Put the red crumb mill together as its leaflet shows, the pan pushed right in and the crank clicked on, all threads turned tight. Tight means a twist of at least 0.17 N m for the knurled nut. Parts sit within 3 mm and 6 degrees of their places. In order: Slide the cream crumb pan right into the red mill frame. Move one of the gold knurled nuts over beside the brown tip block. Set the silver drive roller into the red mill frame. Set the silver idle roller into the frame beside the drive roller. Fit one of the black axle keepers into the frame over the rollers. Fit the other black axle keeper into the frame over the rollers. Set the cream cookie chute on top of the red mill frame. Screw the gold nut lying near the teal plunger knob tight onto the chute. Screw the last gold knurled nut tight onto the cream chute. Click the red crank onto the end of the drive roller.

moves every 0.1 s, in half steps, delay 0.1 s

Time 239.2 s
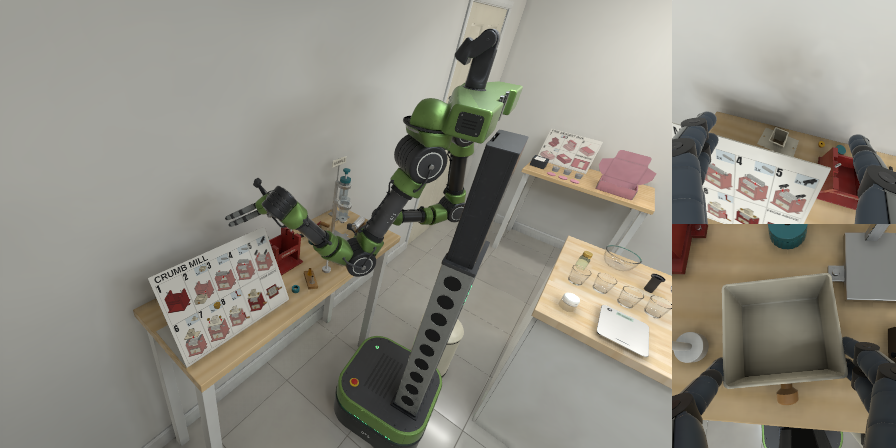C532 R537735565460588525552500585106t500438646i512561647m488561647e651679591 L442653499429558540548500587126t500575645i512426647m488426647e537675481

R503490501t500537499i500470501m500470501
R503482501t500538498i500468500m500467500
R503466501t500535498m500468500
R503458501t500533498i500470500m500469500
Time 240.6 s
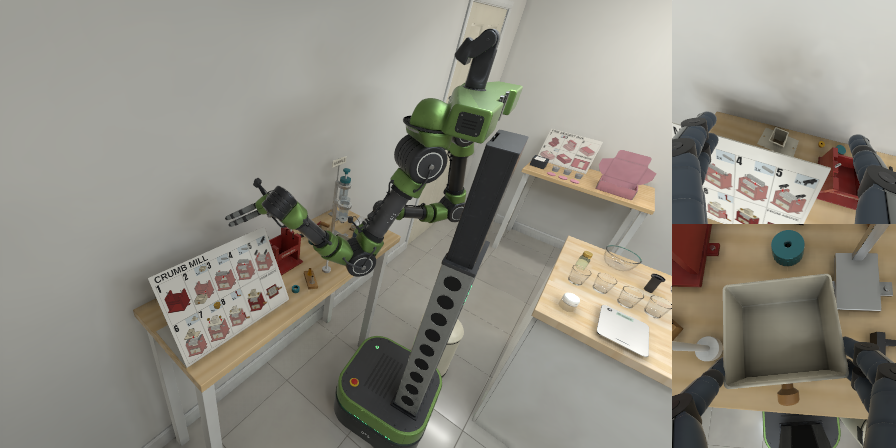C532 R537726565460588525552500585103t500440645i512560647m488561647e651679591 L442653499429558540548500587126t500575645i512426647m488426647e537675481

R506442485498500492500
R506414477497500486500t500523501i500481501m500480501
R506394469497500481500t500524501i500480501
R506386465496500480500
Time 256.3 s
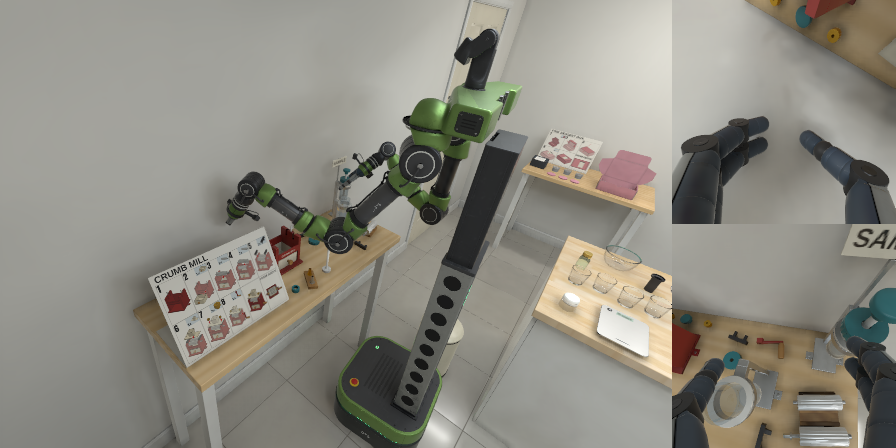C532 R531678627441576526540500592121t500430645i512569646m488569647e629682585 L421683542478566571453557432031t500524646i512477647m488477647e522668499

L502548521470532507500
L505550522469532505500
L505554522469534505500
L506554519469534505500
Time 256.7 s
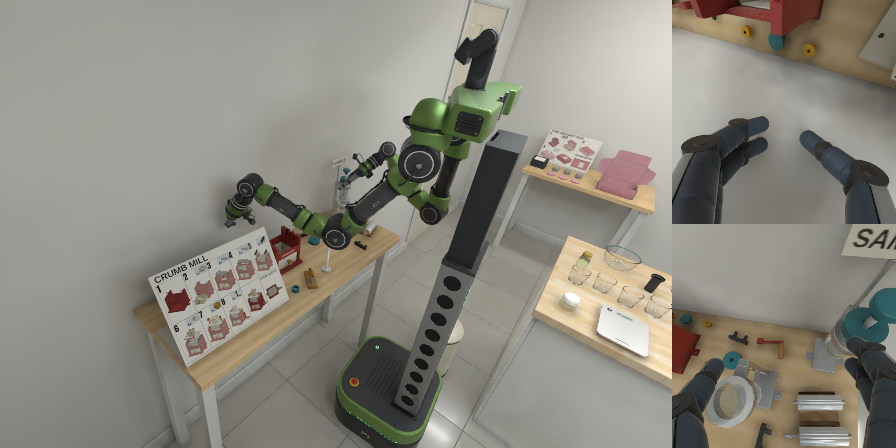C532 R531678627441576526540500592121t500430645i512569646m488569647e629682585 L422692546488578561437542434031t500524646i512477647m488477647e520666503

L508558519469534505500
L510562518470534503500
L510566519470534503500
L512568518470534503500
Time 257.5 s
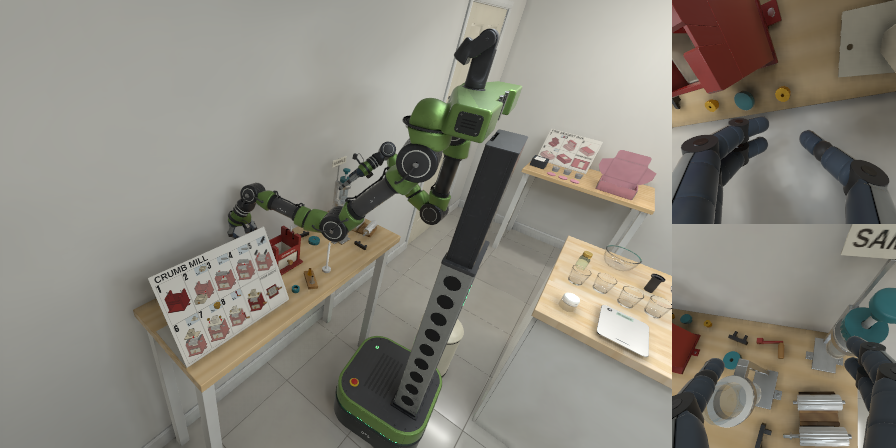C532 R531678627441576526540500592121t500430645i512569646m488569647e629682585 L426719552506596527411517458031t500524646i512477647m488477647e519663512

L519568510479524500500
L515550508488516499500
L511528503
L505512502498502501500
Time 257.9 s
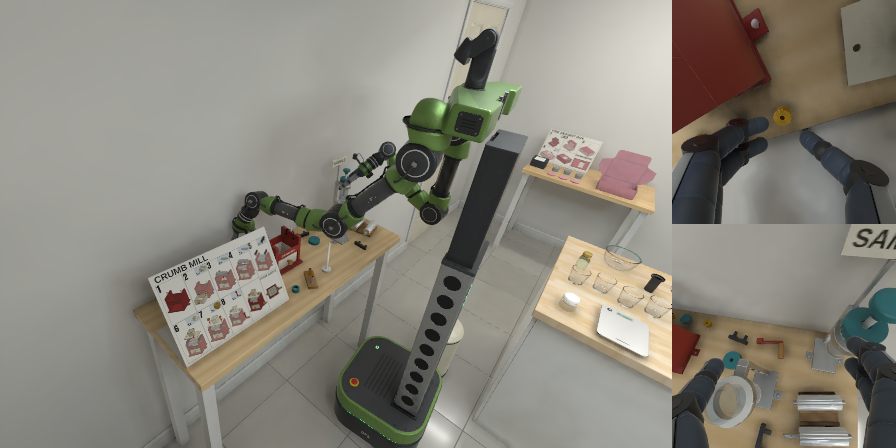C532 R531678627441576526540500592121t500430645i512569646m488569647e629682585 L429728553509598517407514467031t500524646i512477647m488477647e519663514

hold
L502498499
hold
hold
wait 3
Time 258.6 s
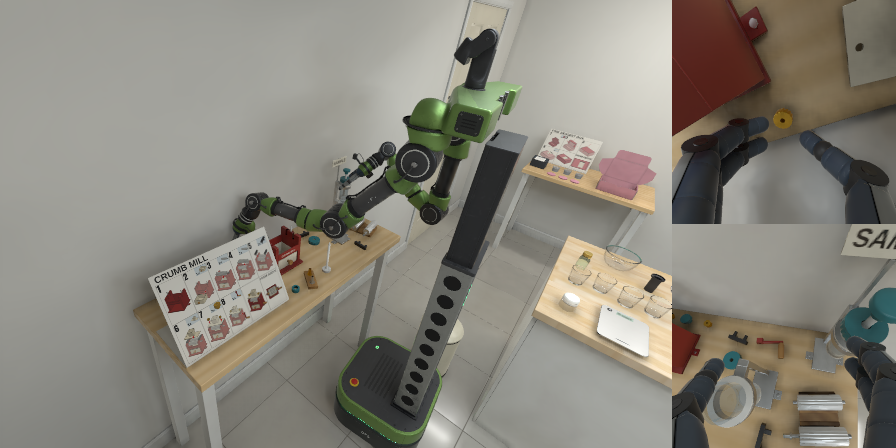C532 R531678627441576526540500592121t500430645i512569646m488569647e629682585 L429729553509598516407514467031t500524646i512477647m488477647e519663514

hold
L504506498
L504518500
L505532502
L505542504
L506544503
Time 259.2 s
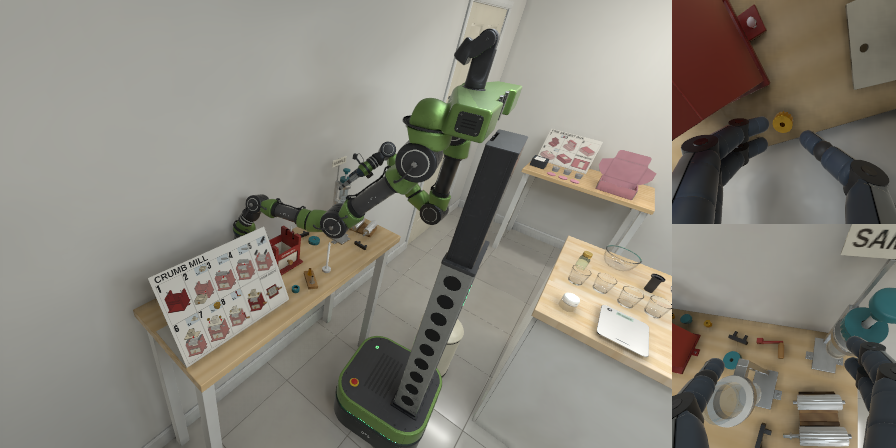C532 R531678627441576526540500592121t500430645i512569646m488569647e629682585 L429732553509598516407514467031t500524646i512477647m488477647e519663514

L506538503
L505526502
L504516503
hold
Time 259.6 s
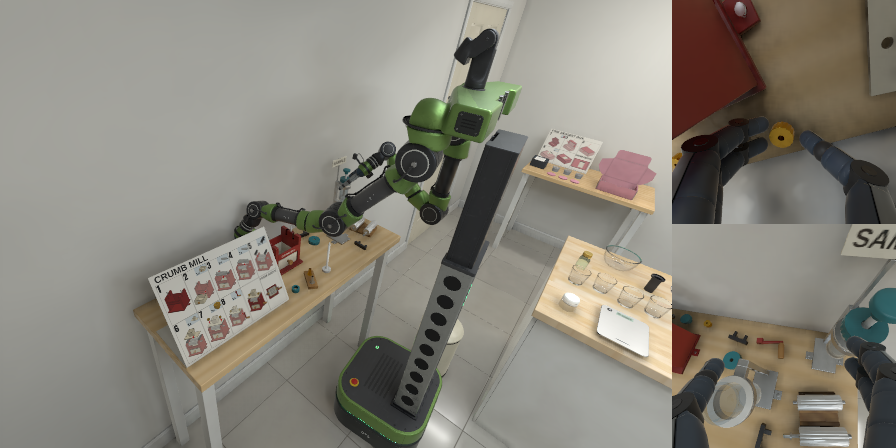C532 R531678627441576526540500592121t500430645i512569646m488569647e629682585 L430740554509598516407514467031t500524646i512477647m488477647e518662515

hold
hold
Lt500495500i500504500m500504500
Li500510500m500510500
Lt500494500i500505500m500505500
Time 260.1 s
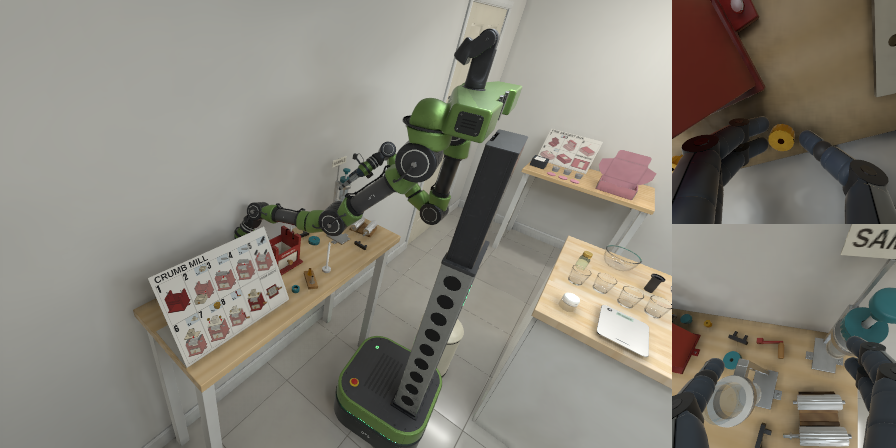C532 R531678627441576526540500592121t500430645i512569646m488569647e629682585 L430740554509598516407514467027t500522646i512478647m488478647e517661515

Lt500494500i500505500m500505500
Lt500497500i500504500m500501500
Lt500495498i500504499m500505499
Lt500491496i500508497m500509497
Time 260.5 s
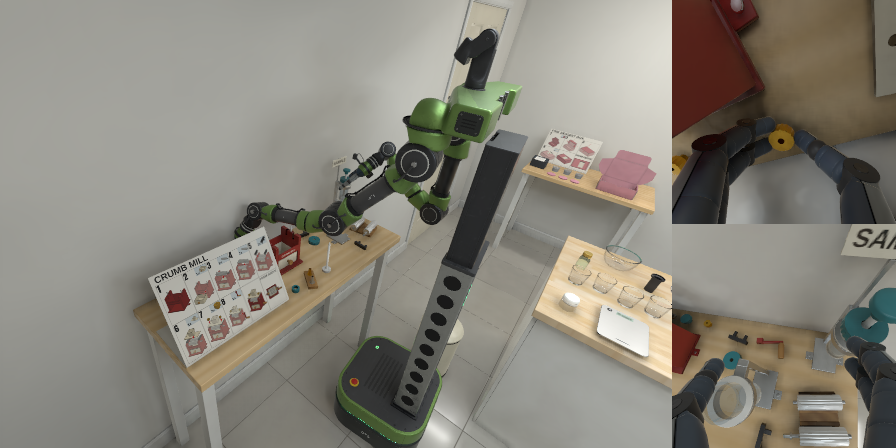C532 R531678627441576526540500592121t500430645i512569646m488569647e629682585 L430740554509598516407514467018t500518646i512483647m488482647e517661515

Lt500488494i500510495m500512495
Li500510496m500511496
L502490499t500488495i500510497m500511496
L502480499t500488496i500509497
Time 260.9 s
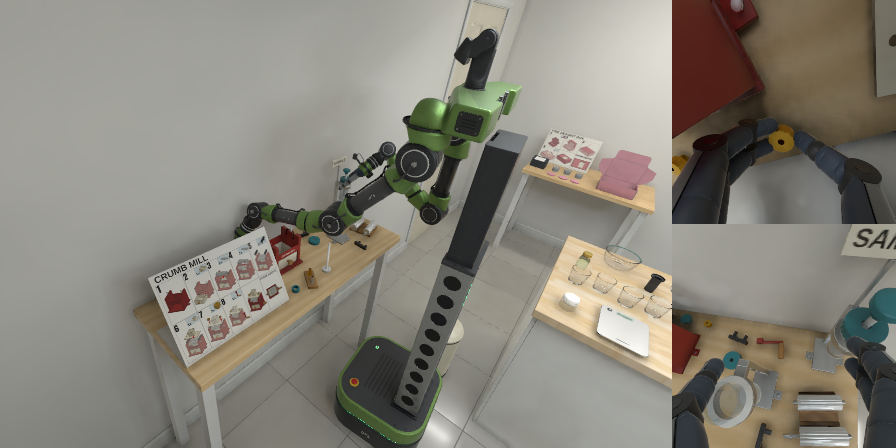C532 R531678627441576526540500592121t500430645i512569646m488569647e629682585 L430741554509598516407514467015t500517644i512486646m488484646e517661515

L504474498
L504474498
L504482498
L502488499
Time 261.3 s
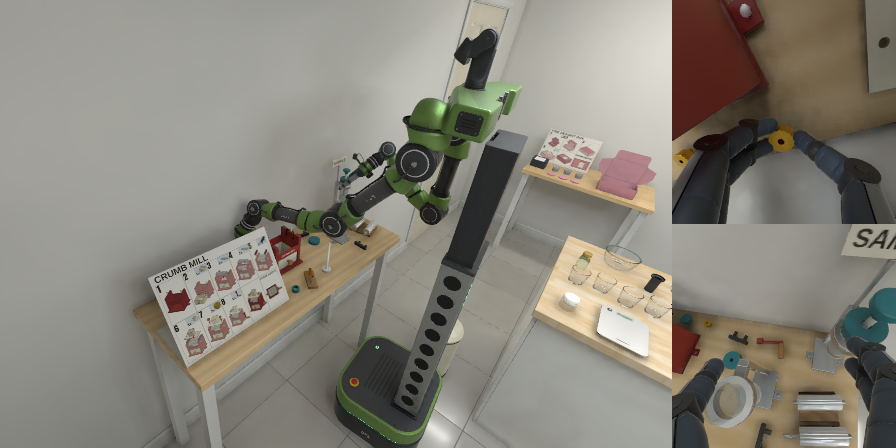C532 R531678627441576526540500592121t500430645i512569646m488569647e629682585 L430736554509598516407514467015t500517645i512486646m488484646e519663515

hold
hold
hold
L503490501
L505476502
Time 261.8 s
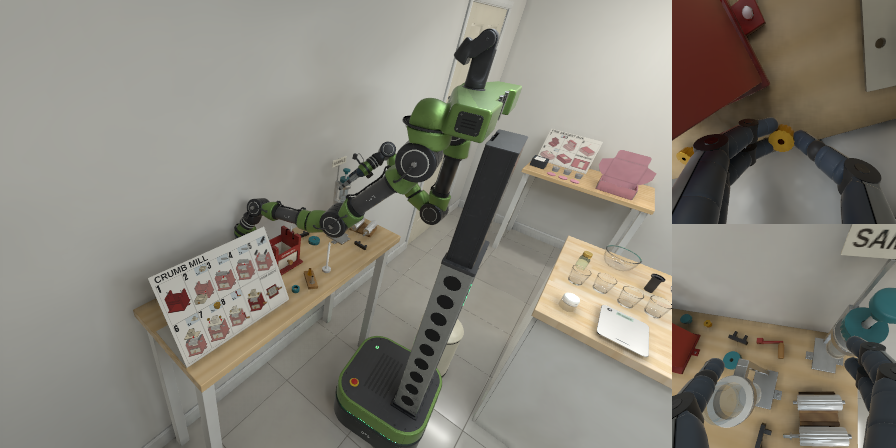C532 R531678627441576526540500592121t500430645i512569646m488569647e629682585 L430736554509598516407514467015t500517645i512486646m488484646e519663515

L510452506
L519428510503500501500
L535408518504502503500
L553398522504502503500
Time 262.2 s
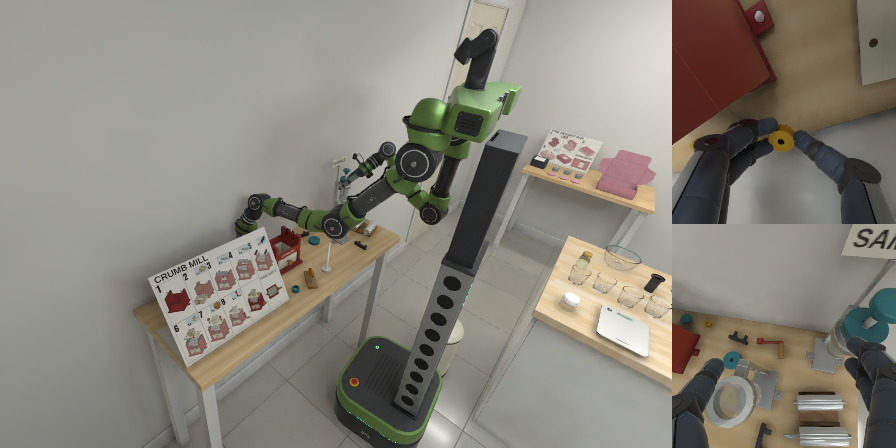C532 R531678627441576526540500592121t500430645i512569646m488569647e629682585 L431729555508598517407514467015t500517645i512486646m488484646e521664514

L570396524505502502500
L583402519505502502500
L594412515505502502500
L601422511504502500500
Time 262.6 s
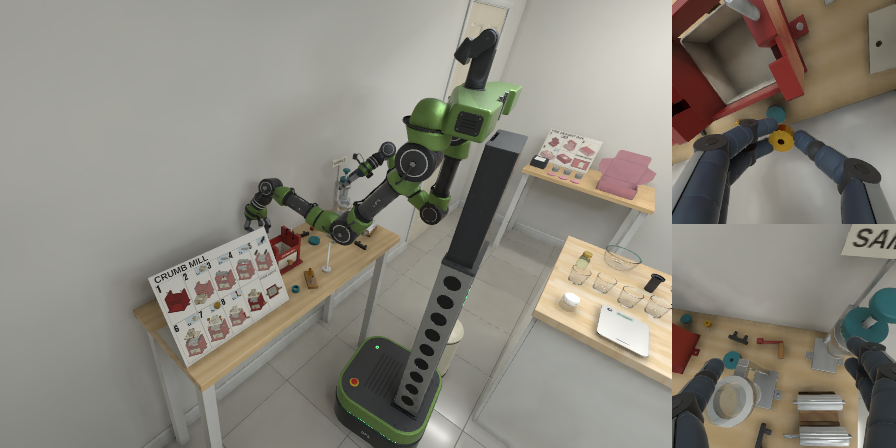C532 R531678627441576526540500592121t500430645i512569646m488569647e629682585 L441711559506598520406513468015t500517645i512486646m488484646e530670513

L609432507505500497500
L616440503
L620450499
L624460494503498496500
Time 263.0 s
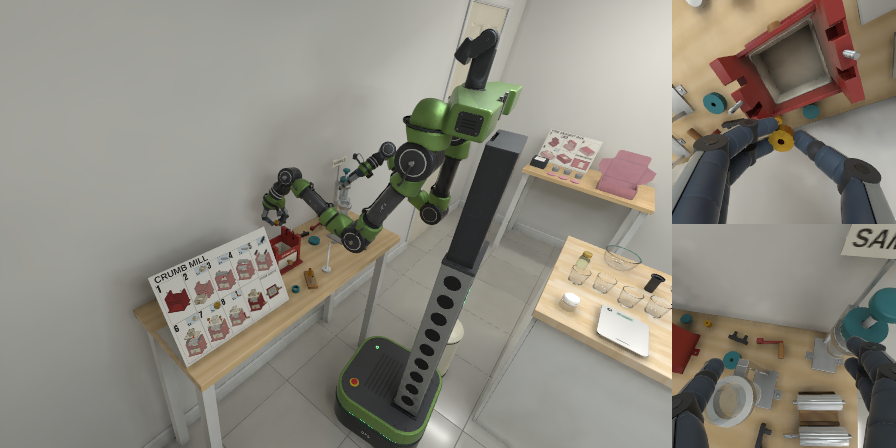C532 R531678627441576526540500592121t500430645i512569646m488569647e629682585 L460699560506597523406513469015t500517645i512486646m488484646e541675510

L628472492
L629482490502498495500
L629494490501498493500
L629504490500496491500
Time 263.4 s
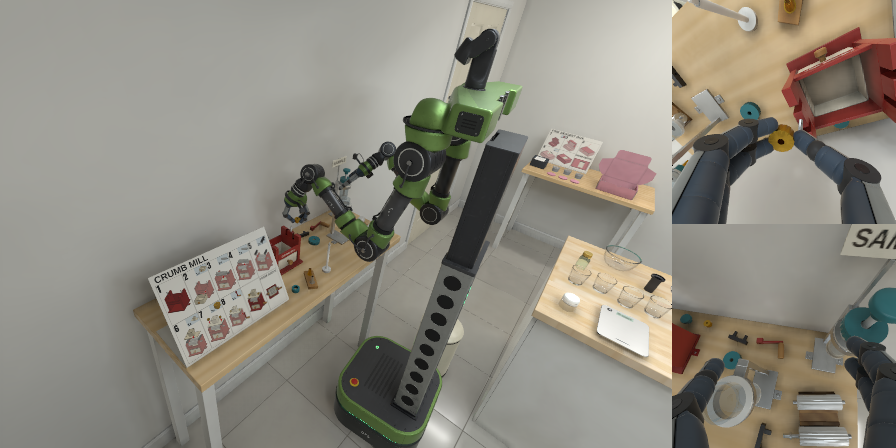C532 R531678627441576526540500592121t500430645i512569646m488569647e629682585 L482693559507597524406514468015t500517645i512486646m488484646e553679505

L627518491498496492500
L624530490496498493500
L621542489494500494500
L618550491494502497500
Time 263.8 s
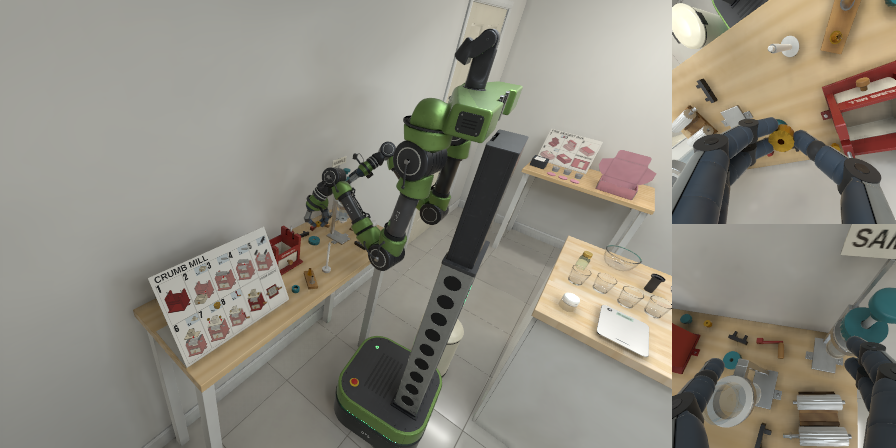C532 R531678627441576526540500592121t500430645i512569646m488569647e629682585 L504695557510597523408518466015t500517645i512486646m488484646e566682496

L612560489492502498500
L607568488493504499500
L602576483496506500500
L597580477496506502500
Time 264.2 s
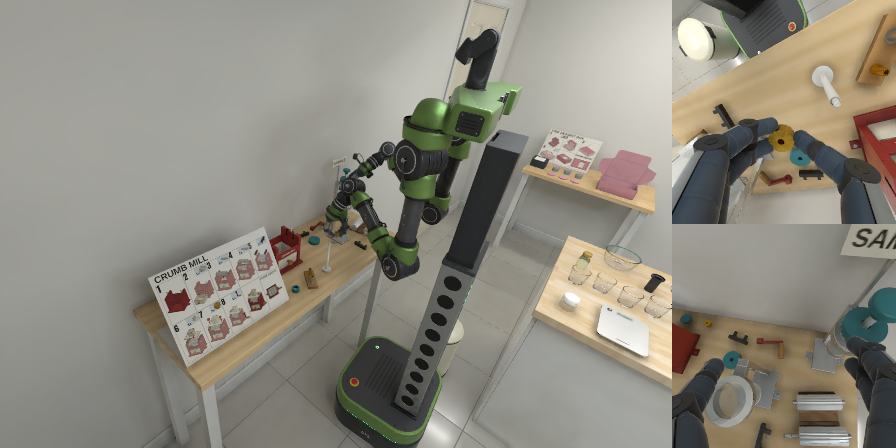C532 R531678627441576526540500592121t500430645i512569646m488569647e629682585 L526707555511598518407517466015t500517645i512486646m488484646e577681479

L586582469498506501500
L574580464498506501500
L555564468
L539544475501502502500
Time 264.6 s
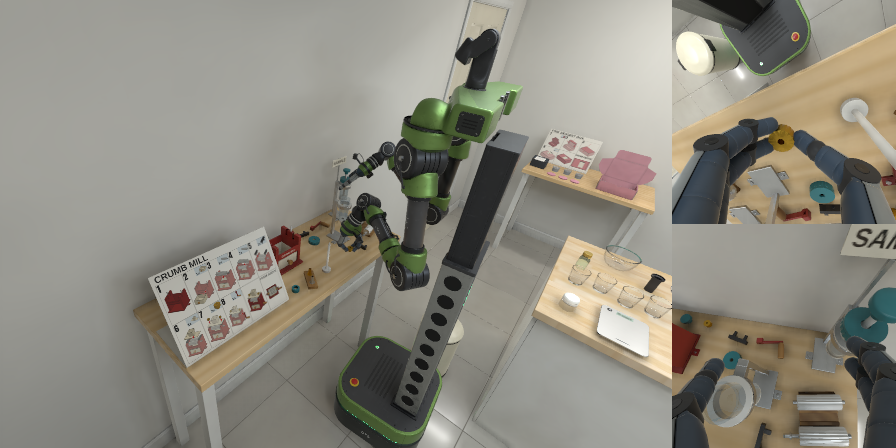C532 R531678627441576526540500592121t500430645i512569646m488569647e629682585 L540722549510598516406515469015t500517645i512486646m488484646e580678464

L519524485
hold
hold
hold
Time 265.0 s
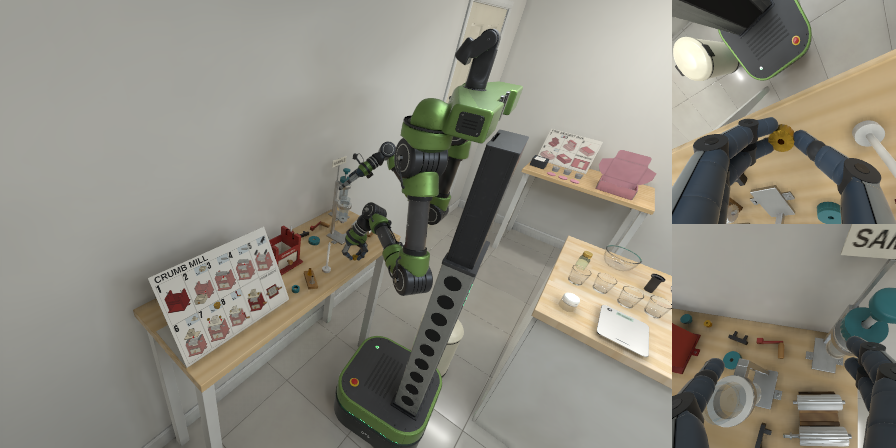C532 R531678627441576526540500592121t500430645i512569646m488569647e629682585 L544726547510598516406514470015t500517645i512486646m488484646e580677461

hold
B503506501
B508516503
B514527505
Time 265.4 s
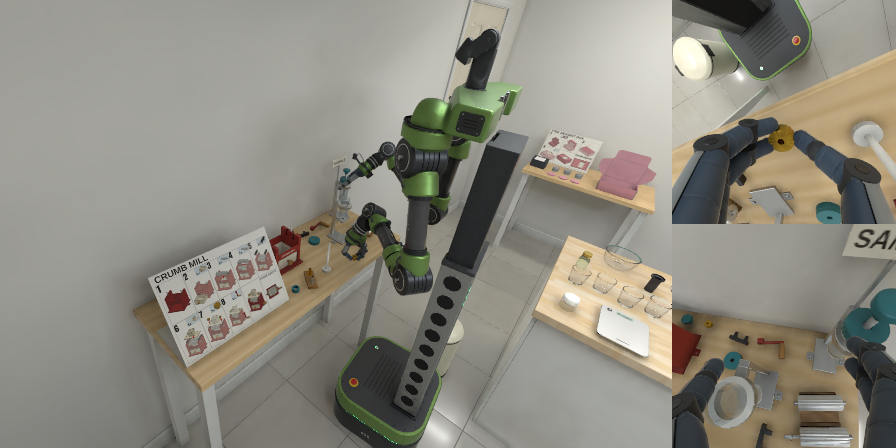C532 R530678626440576525540501592121t500430645i512569646m488569647e625682583 L542726546509598516406514469015t500517645i512486646m488484646e577677459

B519536506
B523544507
B526551509
B527555510
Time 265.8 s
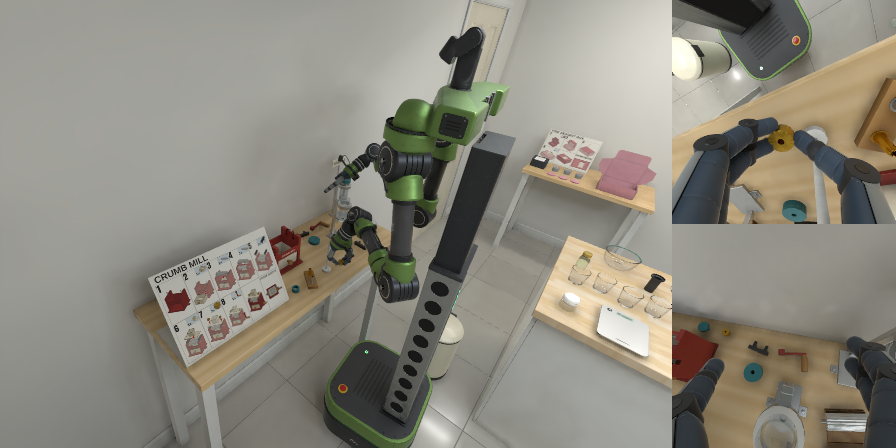C532 R511678614440576525538500592121t500430645i512569646m488569647e612682576 L525726534509598517406514468015t500517645i512486646m488484646e566677451

B528556510
B528554509
B526551509
L504498500 B523546508
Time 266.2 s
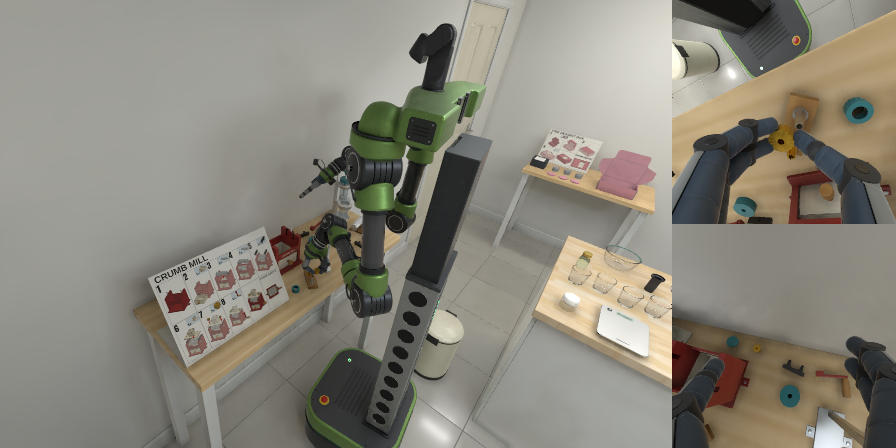C532 R482678595440576523535500594121t500430645i512569646m488569647e582682558 L499726515509598517408515465015t500517645i512486646m488484646e540677431

B520540507
B516531506
B510520504
B504509501
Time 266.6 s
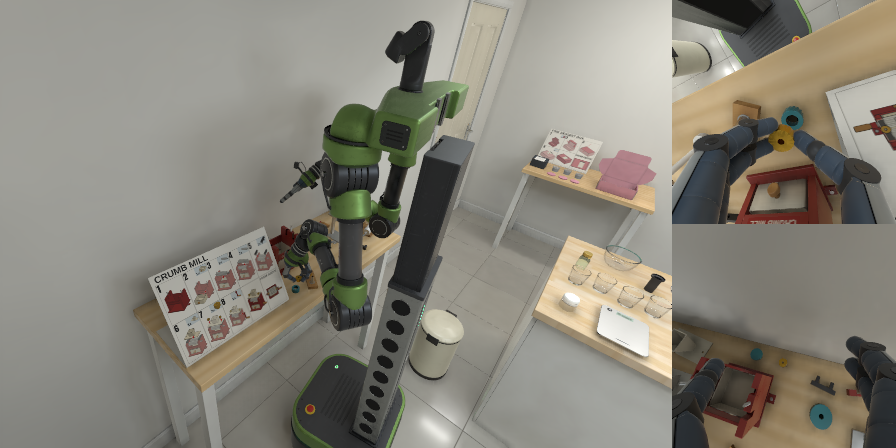C532 R467678583439577522533500594121t500430645i512569646m488569647e568682549 L485726504509598518408515463015t500517645i512486646m488484646e528677421

Lt500489497m500512496
hold
hold
hold
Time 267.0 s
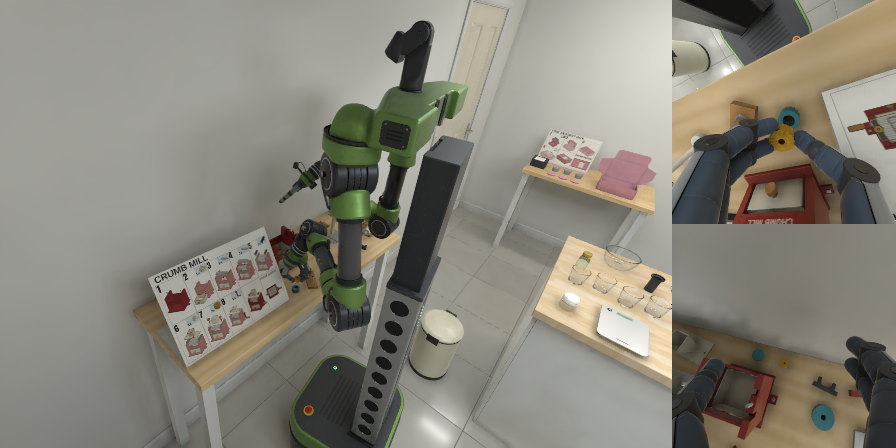C532 R468678585439576521534500594121t500430645i512569646m488569647e568682549 L486726505508598517408514463015t500517646i512486646m488485646e528677421

hold
hold
hold
hold
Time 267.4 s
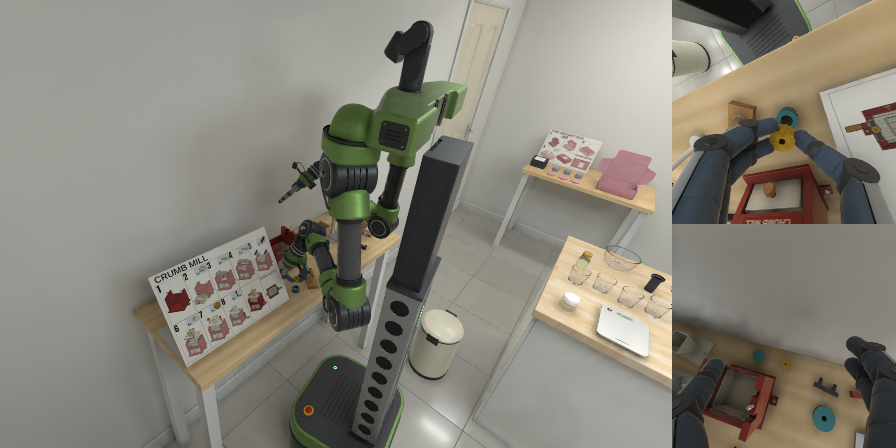C532 R467678584439576522533500594121t500430645i512569646m488569647e567682549 L485726504509598517408515463015t500517646i512486646m488485646e528677421

hold
L503488507
L502480519499500498500
L505478540
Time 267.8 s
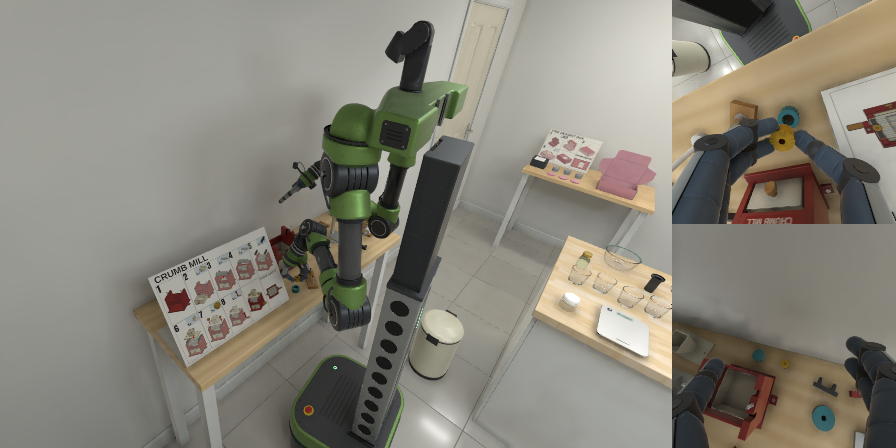C532 R468678584439576522533500594121t500430645i512569646m488569647e567682549 L486725506509598517408515463015t500517646i512486646m488485646e527677423

L505484559498500496500
L492508576499500498500t500488495m500510496
L480532582500500500500
L474556578501498502500
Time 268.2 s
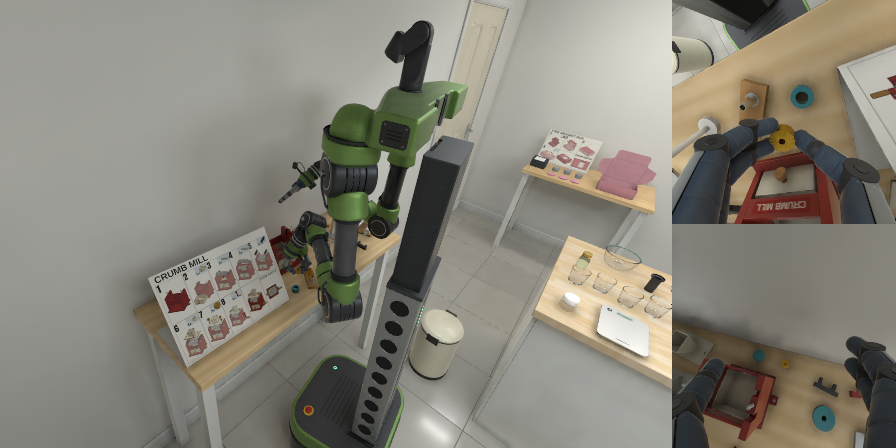C532 R467678584439576522534500594121t500430645i512569646m488569647e567682549 L485725518510598516408515463015t500517645i512486646m488485646e522680434

L475566566502498504500
L482560543
L492546521
L499526507
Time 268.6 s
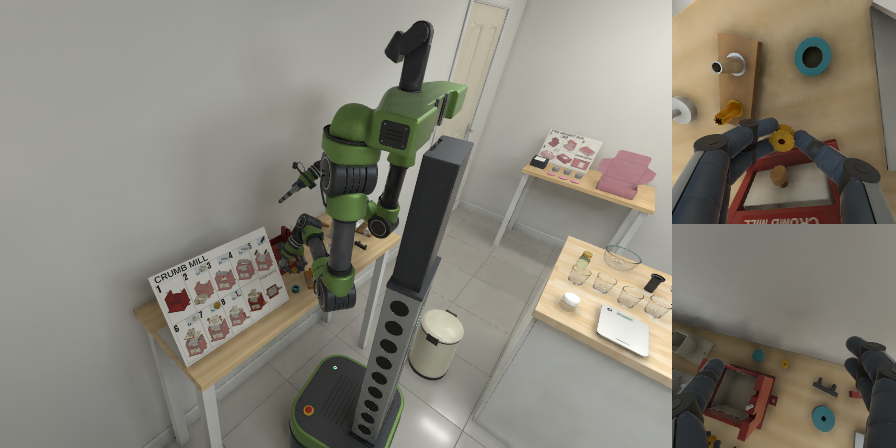C532 R467678584439576522533500594121t500430645i512569646m488569647e568682549 L481736527508598517409514462015t500517645i512486646m488485646e519682442

hold
hold
hold
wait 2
L499500498
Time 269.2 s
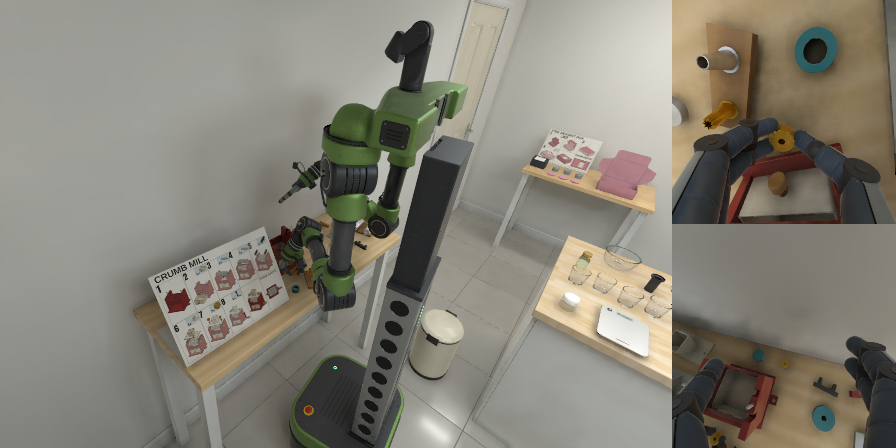C532 R467678584439576522533500594121t500430645i512569646m488569647e568682549 L481738527508598517409514462015t500517645i512486646m488485646e519682442

hold
hold
L501498497
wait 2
L502502499
L502506499
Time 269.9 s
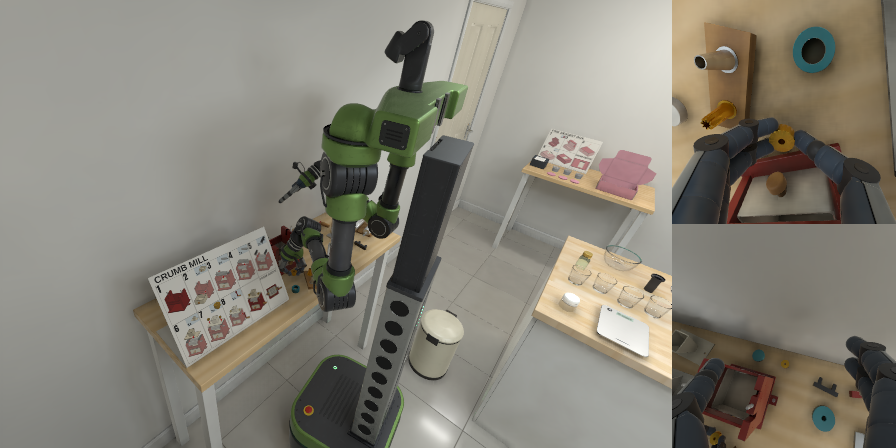C532 R467678584439576522533500594121t500430645i512569646m488569647e568682549 L481738527508598517409514462015t500517645i512486646m488485646e519682442

L502512499
L501516497
L501516497
L501512497
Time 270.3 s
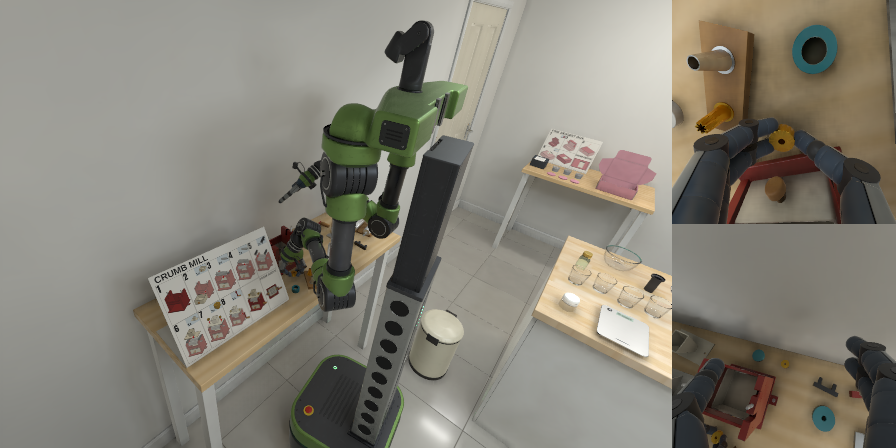C532 R467678584439576522533500594121t500430645i512569646m488569647e568682549 L481740527508598517409514462015t500517645i512486646m488485646e519682442

hold
hold
Lt500491497i500507498m500509497
L502502499t500497499i500502499m500503499
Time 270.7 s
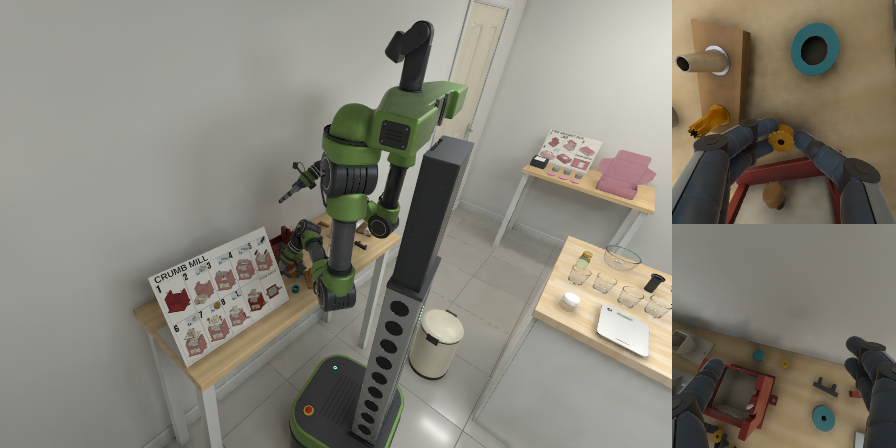C532 R467678584439576522533500594121t500430645i512569646m488569647e568682549 L481741527508598517409514462015t500517645i512486646m488485646e519682442

Lt500501500i500499500m500499500
Lt500502500i500498500m500498500
Lt500503500i500497500m500497500
Lt500505500i500496500m500496500
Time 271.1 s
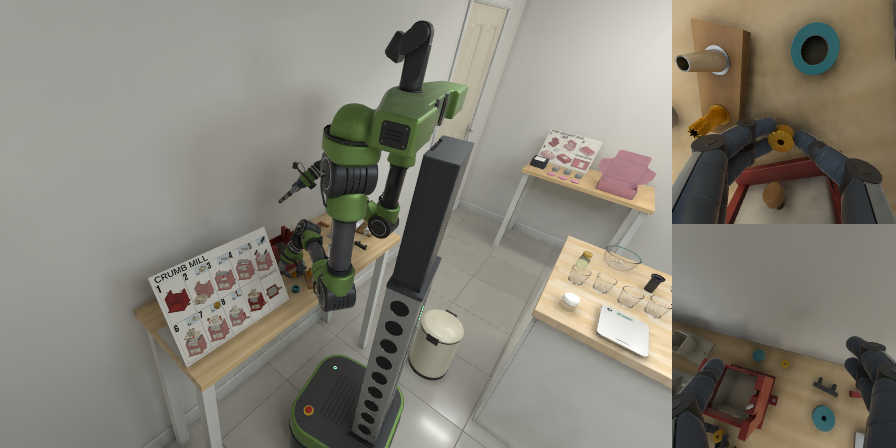C532 R467678584439576522533500594121t500430645i512569646m488569647e568682549 L481741527508598517409514462018t500518645i512483646m488482647e519682442

Lt500508501i500492500m500493500
Lt500509501
Lt500510501i500495500m500497500
Lt500509501i500498500
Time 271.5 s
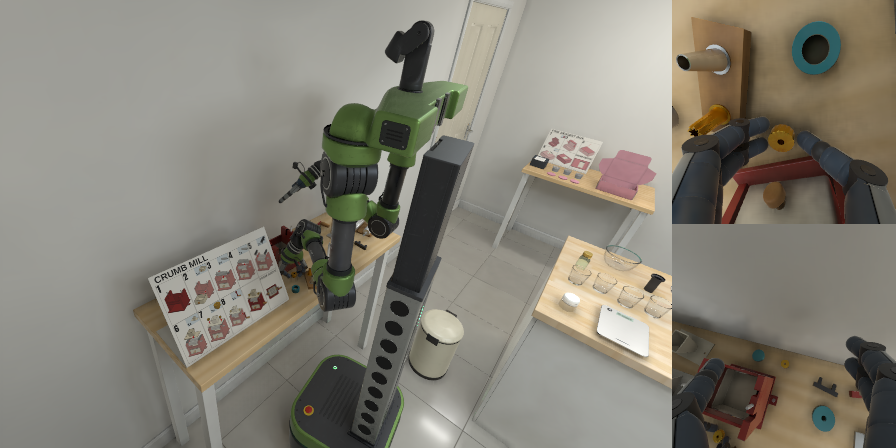C532 R467678584439576522533500594121t500430645i512569646m488569647e567682549 L481741527508598517409514462030t500523645i512476646m488476647e519682443

L501500497t500508501
L499490494t500507502
L499472492
L496442491t500501501
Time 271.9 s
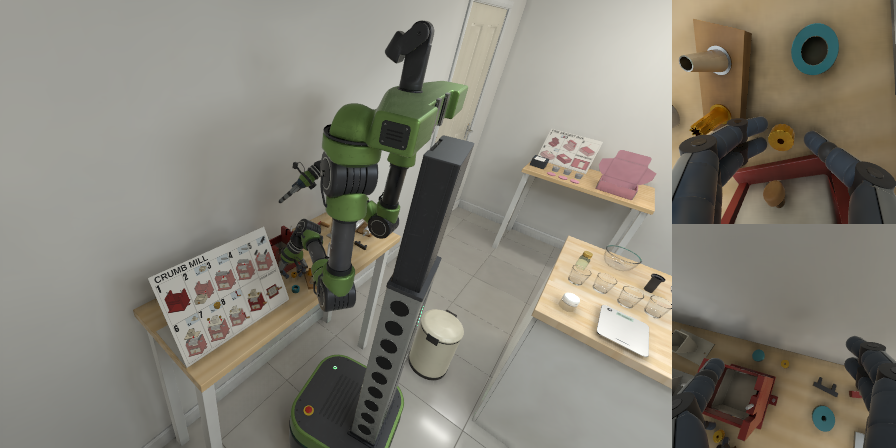C532 R467678584439576522533500594121t500430645i512569646m488569647e567682549 L481739527508598517409514462038t500531646i512476646m488476647e519682442

L494414492503502501500t500496500
L491394500508500499500t500494499
L489382509516498497500
L488378523524492494500
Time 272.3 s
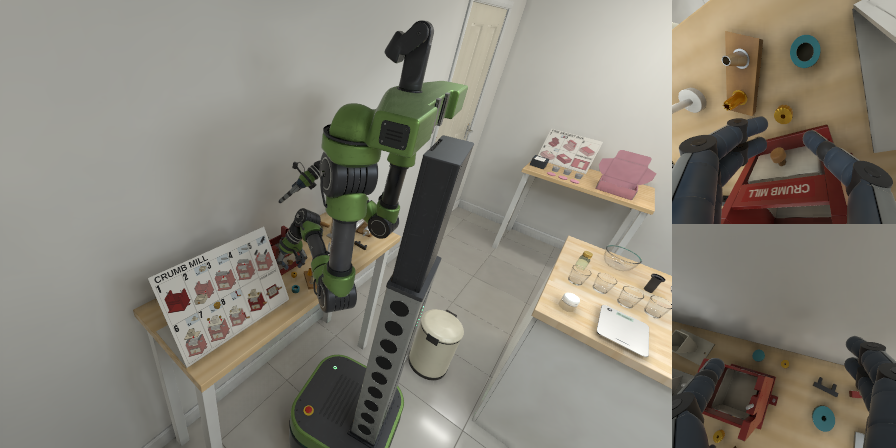C532 R467678584439576522533500594121t500430645i512569646m488569647e568682549 L479722527509597522409517463033t500526646i512476646m488476647e520682442

L485380531531488491500
L483390536534482489500
L481402535535478486500
L480414533537476485500
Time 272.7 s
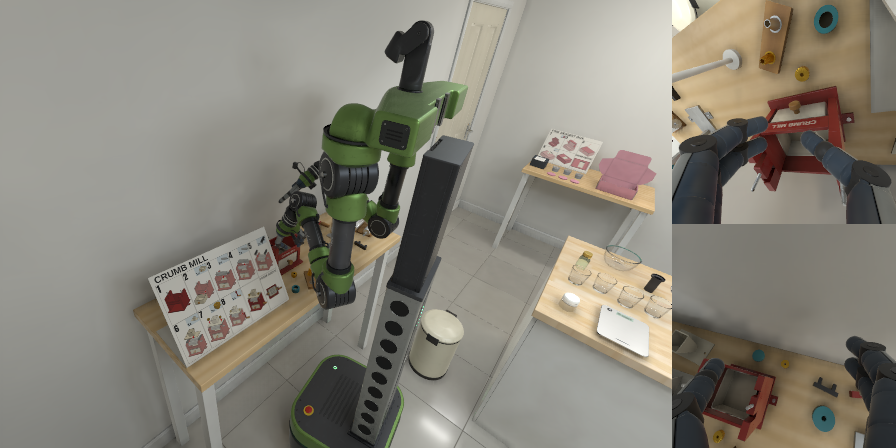C532 R467678584439576522533500594121t500430645i512569646m488569647e567682549 L476702534512590541414530459032t500525645i512476646m488476647e518682447

L477422528536474484500
L475428522535474484500
L471434518532472483500
L469440514530470484500
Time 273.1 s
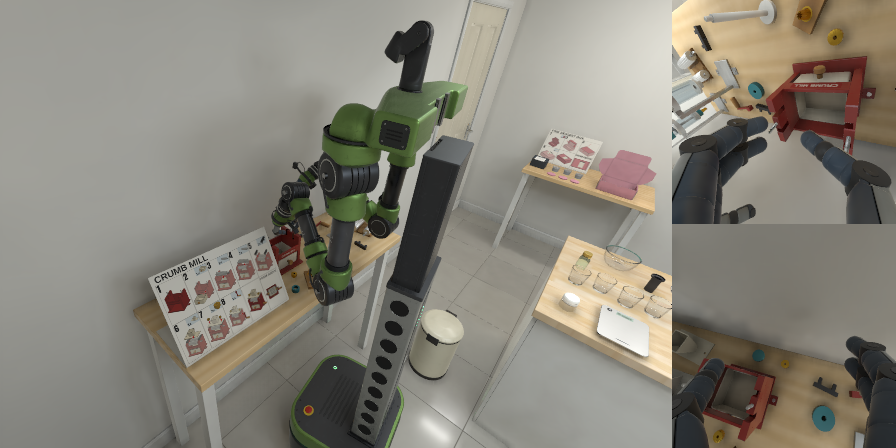C532 R467678584439576522533500594121t500430645i512569646m488569647e568682549 L472690538512580559424546454032t500525645i512476646m488476647e517682450

L466442511530468484500
L465448505529468482500
L462450499529468482500
L461452496527468481500
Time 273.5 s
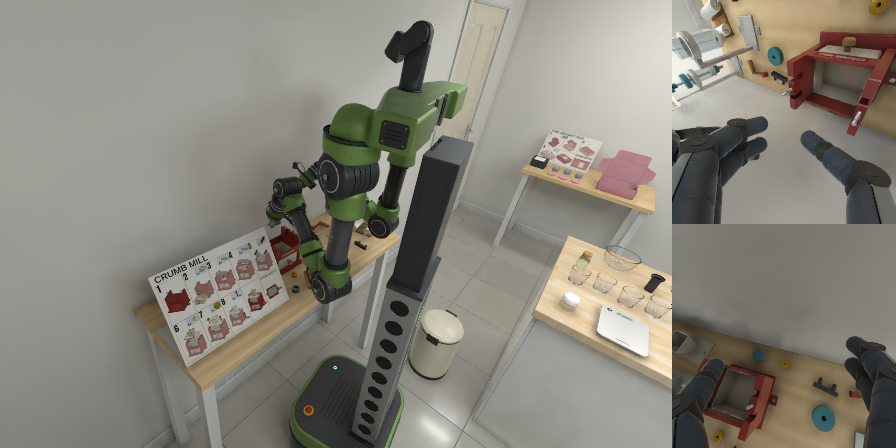C532 R467678584439576522533500594121t500430645i512569646m488569647e568682549 L465679541506565576441564451032t500525645i512476646m488476647e515682452

L459454492527466481500
L458458488525466482500
L456462485524466480500
L454464481524466480500
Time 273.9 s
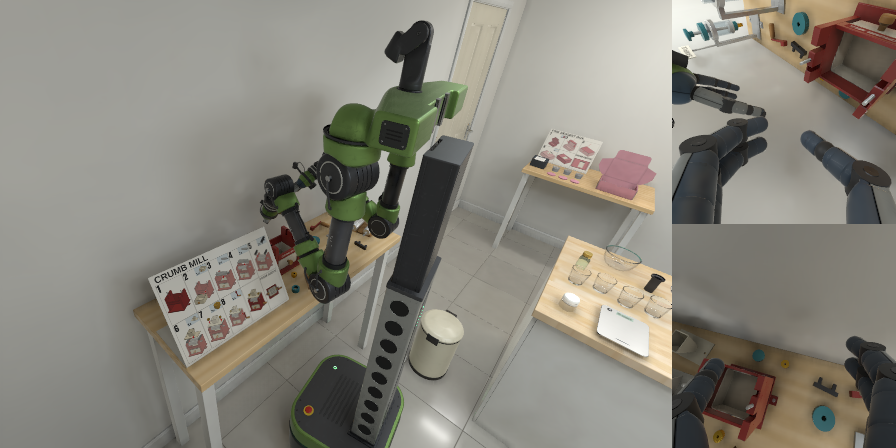C532 R467678584439576522533500594121t500430645i512569646m488569647e568682549 L458672540498554584457576451032t500525645i512476646m488476647e514682453

L454466477524466480500
L455468472522464481500
L456472470521464479500
L454474466521464479500
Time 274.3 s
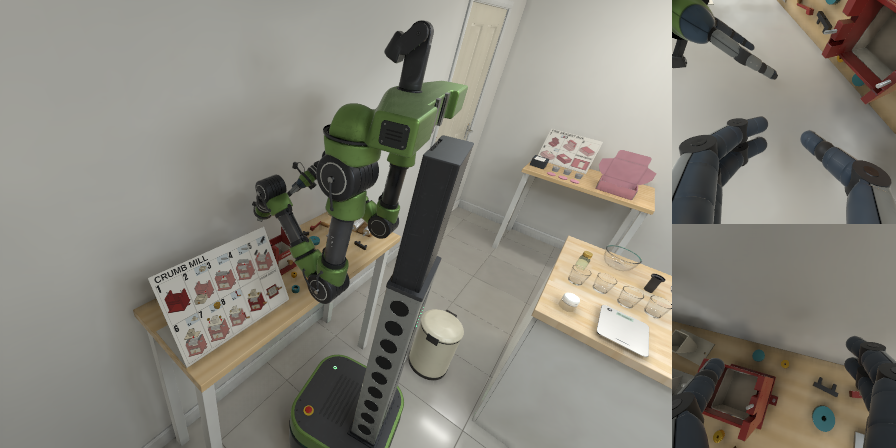C532 R467678584439576522533500594121t500430645i512569646m488569647e568682549 L449666536485542589477586455032t500525645i512476646m488476647e514682453

L453476464521464479500
L453478460520464480500
L454480457519464478500
L454484452519464478500
